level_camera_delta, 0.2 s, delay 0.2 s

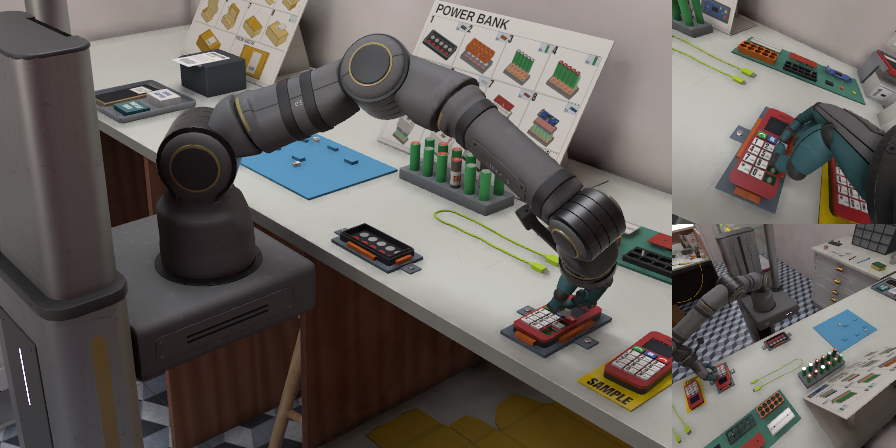R 295 606 994, -33 91 26, 83 14 54, 0, tips 15 30 90, 15 48 92, 6 36 58. Base. Camera 640, 0 44 90, 100 0 0

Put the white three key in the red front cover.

R498506498t500503498i500497499m500500500 B500500500
